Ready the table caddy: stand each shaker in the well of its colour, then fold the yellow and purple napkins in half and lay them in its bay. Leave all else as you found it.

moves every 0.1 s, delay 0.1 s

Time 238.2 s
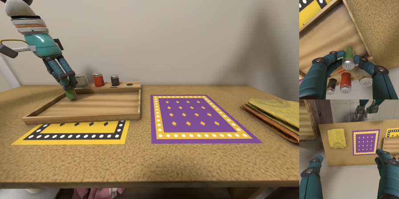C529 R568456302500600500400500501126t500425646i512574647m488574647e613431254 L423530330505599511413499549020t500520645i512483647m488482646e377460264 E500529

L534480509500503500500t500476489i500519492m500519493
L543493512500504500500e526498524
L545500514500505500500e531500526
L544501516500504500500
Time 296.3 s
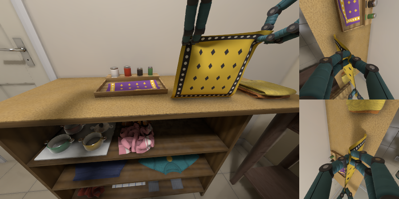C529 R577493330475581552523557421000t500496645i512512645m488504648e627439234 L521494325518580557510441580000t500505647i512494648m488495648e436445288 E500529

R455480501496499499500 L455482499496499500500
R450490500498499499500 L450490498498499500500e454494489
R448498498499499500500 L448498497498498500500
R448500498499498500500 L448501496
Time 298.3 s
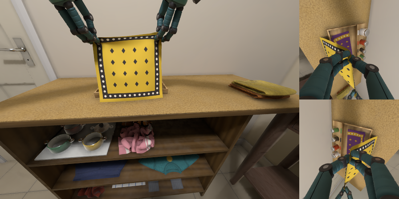C528 R506495352472584546528553420000t500496645i512512645m488504648e581434280 L450496343515583553504446584000t500505647i512494648m488495648e382451267 E500529

R495514531505500501500 L495514531505500500500t500491496m500507497
R496518530506500501500 L496518530505500501500t500492496
R496517530506500501500 L496517529506500501500
R496517530505501501500 L496518529506500501500
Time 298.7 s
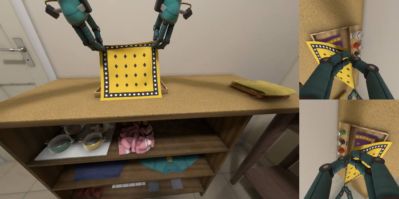C529 R504501365471581551528558423000t500497645i512512645m488504648e574442285 L448502357514580558505441580000t500505647i512494648m488495648e386456271 E500529

R495517529505501501500 L496518529506500501500
R495517529506500501500e481518507 L495517529505499501500t500491496
R496514525505500501500 L496514524504499500500t500492497
R497511519504500500500 L497511518504500500500
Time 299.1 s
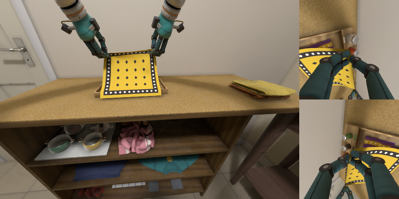C529 R502509378470577557527564428000t500497645i512512645m488504648e566451288 L446510370513575564506435575000t500506647i512494648m488495648e391462275 E500529

R498506510 L499506510
R499502503 L500502504
hold
hold
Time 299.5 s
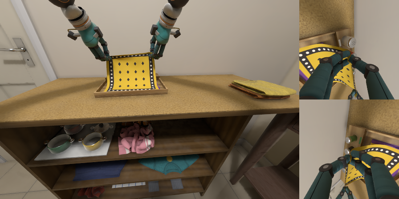C529 R501512384470575559527566430000t500497645i512512645m488504648e562455289 L445513375513573567506432573000t500505647i512494648m488495648e393464277 E500529

hold
hold
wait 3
R501505495499500500500 L500505496499500500500
R501511489498500500500 L500510491498500500500
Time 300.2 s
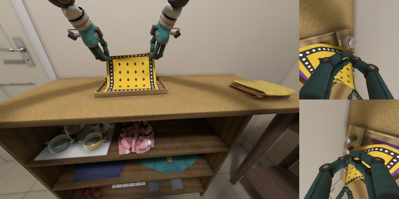C529 R501512383470575559527566430000t500497645i512512645m488504648e562455289 L446513375513573567506432573000t500505647i512494648m488495648e393464277 E500529

R502516483496500500500 L500515487496500499500
R501519480495500499500 L500517486495500499500
R502520480495500499500 L500518485495500499500
R502520480495500499500 L500518484495500499500
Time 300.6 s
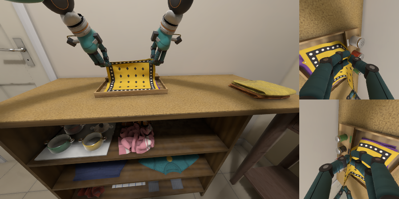C529 R502519376471578555527562426000t500497645i512512645m488504648e566455289 L446520369514577563505436577000t500505647i512494648m488495648e391466276 E500529

R502519481495500499500 L501518484495500500500
R502518481495500499500e505499499 L502517485495500500500
R502518482494500500500e504500500 L501517485494500499500
R501517483494500500500 L501517484494500499500e497501498
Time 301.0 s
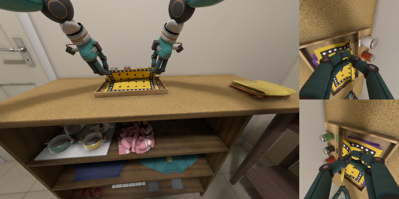C529 R503527367472582549528556422000t500497645i512512645m488504648e569455289 L446528362514581557504442582000t500505647i512494648m488495648e389468275 E500529

R501517484494500499500 L501517484494500499500
R502515485495500499500 L501514486495500499500
R502515487495500499500 L501514487495500499500
R502511490496500499500 L501510490496500500500
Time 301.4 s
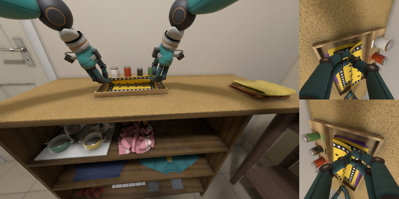C529 R503535360472586542528549418000t500497645i512512645m488504648e571456288 L447535355515585550504449586000t500505647i512494648m488495648e388469274 E500529

R500505495 L500505495
L500502498
hold
hold
R501500499502500500500 L499499500503500500500t500493497i500506498m500506498
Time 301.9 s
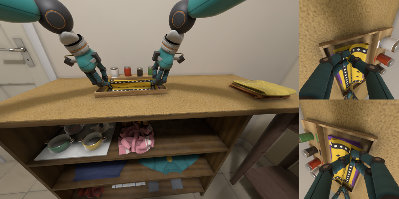C529 R503537358473588540528547416000t500497645i512512645m488504648e571457289 L447537353515587548504451587000t500505647i512494648m488495648e387470273 E500529

R502499499505500501500t500498499i500506501m500500498 L499499499505500500500t500502498i500497499m500497499
R502498499506500501500t500479501i500517502m500519500 L499499497506500501500t500520500i500480500m500481500
R502498497505500501500t500472501i500524502m500528500 L499498497506500501500t500529499i500470499m500471499
R503497494504500501500t500468501i500521501m500526500 L498496494504500501500t500525500i500475500m500475500
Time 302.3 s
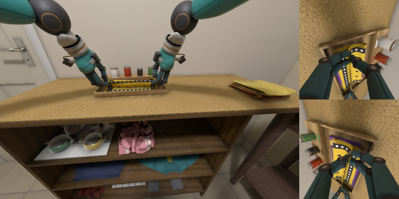C529 R504536358472585545528552419002t500493645i512517646m488507647e573456288 L447536353515584553504446584001t500509646i512491647m488492647e386470272 E500529

R505496491503500500500m500522499 L498495490503500500500t500519499i500481499m500480499
R507494488502499500500 L497494486502500500500t500510499
R508493486m500507499 L496493484
R508488484e513485493 L497487483
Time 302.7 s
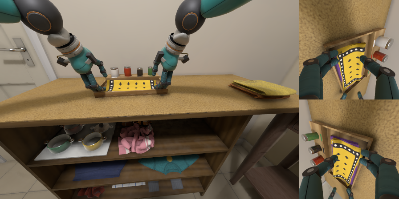C529 R506534355472582549528556422057t500462646i512537647m488535647e577453286 L446534349514581557504442581055t500537646i512464647m488465647e382469269 E500529

R507482484499500500500 L498480483498500500500
R506473486497500500500 L500471484496500499500
R505465488495500499500 L502465484495500499500
R506460488494500499500 L503461482494500499500
